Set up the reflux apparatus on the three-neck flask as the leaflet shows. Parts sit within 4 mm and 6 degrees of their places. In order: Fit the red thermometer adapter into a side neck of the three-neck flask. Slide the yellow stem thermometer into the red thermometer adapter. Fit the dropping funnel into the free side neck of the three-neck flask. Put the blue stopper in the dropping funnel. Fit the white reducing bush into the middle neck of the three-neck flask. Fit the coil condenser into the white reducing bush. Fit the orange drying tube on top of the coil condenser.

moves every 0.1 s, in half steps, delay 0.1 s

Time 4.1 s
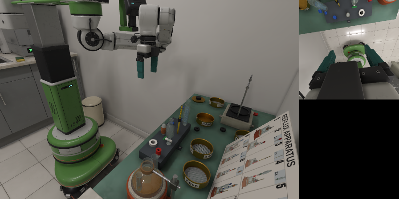C528 R497552421500600500445500416094e510529494

hold
R500494500
R500480500e500482500
R500464500e500464500
R498452500e500454500
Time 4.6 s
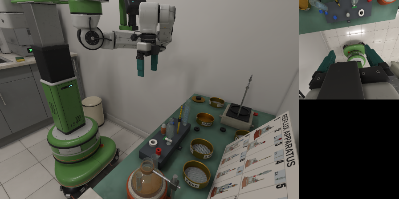C528 R497549421500600500445500416094e510527494

R498448500e502452498
R500454500e500454500
R500458500e500458500
R500466500e498464500
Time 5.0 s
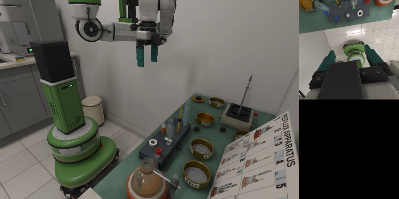C528 R497539421500600500445500416094e511517494

R500480500e498476502
R500494500
hold
hold
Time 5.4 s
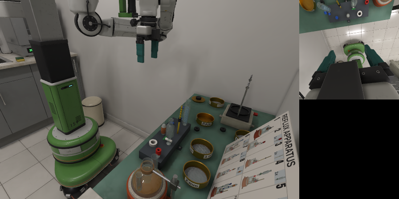C528 R497535421500600500445500416094e510512494

hold
hold
B499498500
B496492500
B493485500
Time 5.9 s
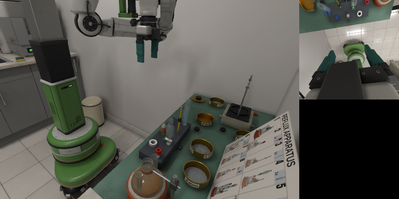C528 R497535421500600500445500416094e510512494

B490478500
B487471500
B484465500
B481460500
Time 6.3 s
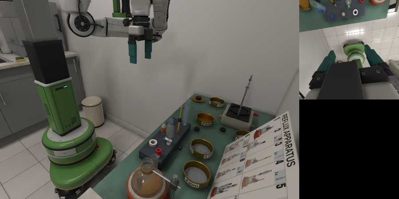C528 R488535415500600500445500416094e501512488

B480457500
B478454501
B477451501
B477451500
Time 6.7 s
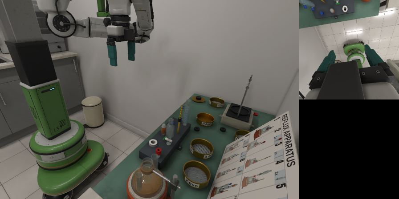C528 R470535404500600500445500416094e483512478

B478452500
B479453500
B480456500
B481460500
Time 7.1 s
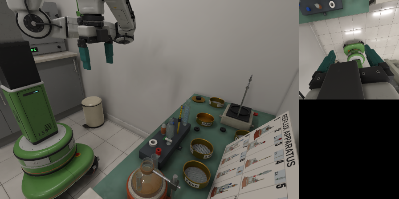C528 R452535394500600500445500416094e463512465

B484466500
B487472500
B490478500
B493485500
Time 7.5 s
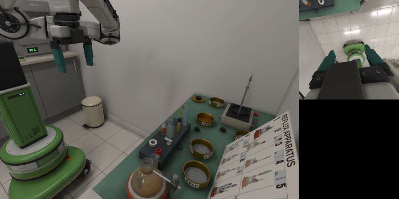C528 R436535384500600500445500416094e449512456

B496492500
hold
hold
hold
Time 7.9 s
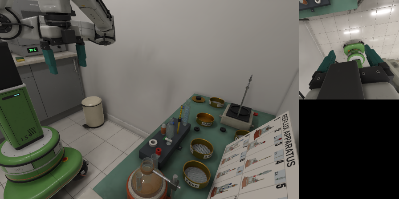C528 R431535380500600500445500416094e445512453

R500500498
R503508493495500503500
R507518486487500507500e490518520
R516530478479500508500e483524528
R524538468473498510500e479534535
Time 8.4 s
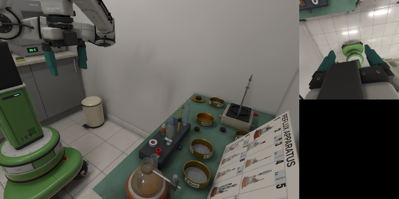C528 R432537379497600496445495416094e444514455

R533546460466496511500e471546545
R542550458459496509500e463554547
R553554460454494504500e454562553
R564552464453490498500e448564552
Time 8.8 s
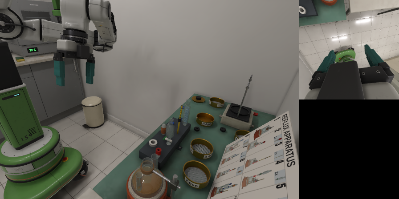C528 R439547371491595472448471419094e438523463

R572550473453488491500e443564549
R576546480454486485500e440562543
R576542490459484482500e440560537
R573538499465484481500e443554530
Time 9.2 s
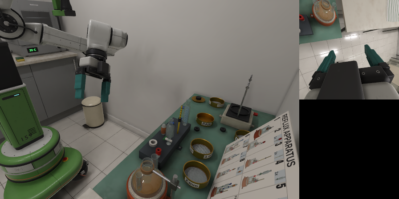C528 R454558365499581441452448430094e426536473

R564532505471486479500e450546523
R553526509477486480500e457538517
R537518509485488485500e468528511
R522512506492492491500e481516506
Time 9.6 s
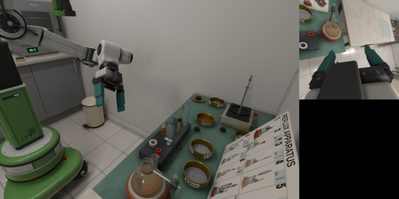C528 R468565366517565426451440436094e415546478

R509506502
R504500501
R500498500500500498500
hold
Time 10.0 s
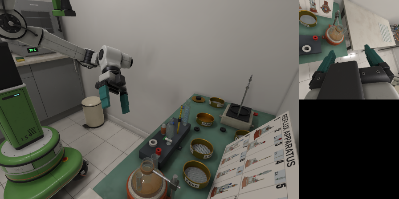C528 R471567367522562424451440437094e413548478

hold
R500498500
R504494497500502498500
R506488491499502496500e506504491
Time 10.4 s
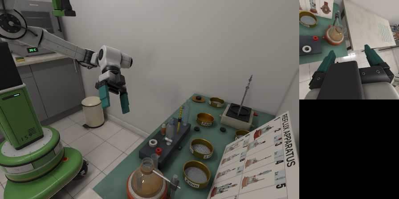C528 R471567367523561424450440437094e413549478

R509482486500502492500e509508484
R510474480499504488500e512510479
R515466474499506484500e515512474
R519462472500506482500e518514468
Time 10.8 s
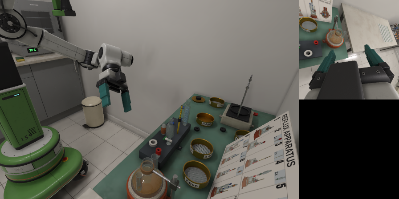C528 R473563364524560424445443438094e415550475

R521456471500504480500e518518461
R522452469499504478500e520520457
R524448468497504478500e519522453
R528444470497502476500e518522447
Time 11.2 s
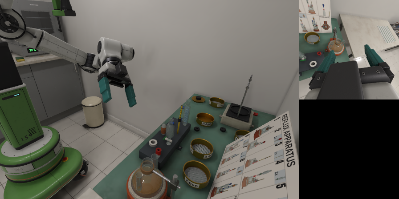C528 R477554358530556422435452441094e419553467

R529444473499500476500e517526443
R530448477499498478500e514528438
R531452481500496480500e509528437
R532456487500494480500e505530434
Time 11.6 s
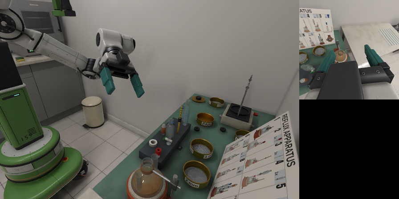C528 R484542352538549422427464442094e423559455

R534464495501492484500e500532433
R535476503501490487500e494532434
R535488509502488491500e490532435
R533502513503486495500e484534434
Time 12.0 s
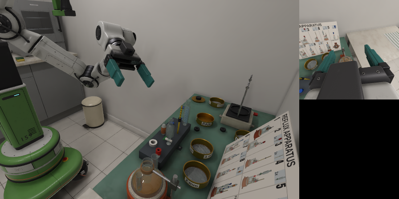C528 R491534351548545425427473438094e424565441

R531516520504484499500e479534437
R528530527507484503500e473532440
R523544532509484506500e470532445
R517558533510486510500e467530450
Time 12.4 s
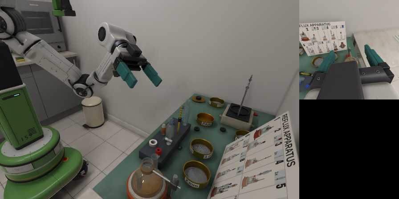C528 R498538355556547432433476429094e420572428

R512570536511486514500e464530454
R505578536511488514500e460530457
R500582531512492510500e455530462
R497582525513496503500e451530469
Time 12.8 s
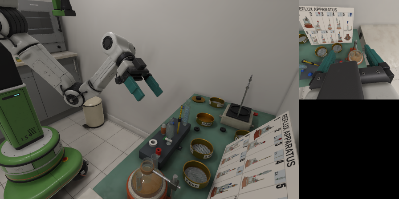C528 R500552363557557441443476421094e412578417

R494580522512500499500e448528474
R492580522514500497500e446528479
R488578523516502497500e448526486
R487574525516502497500e451522492
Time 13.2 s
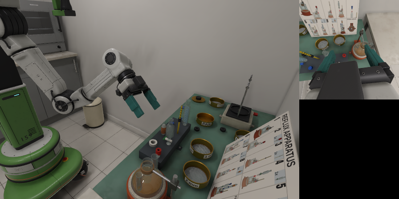C528 R499570368557563447444483419094e401585411

R487568527516502497500e456518495
R487562527514502497500e461516498
R487554525512502499500e467512501
R488544523512502499500e474510501
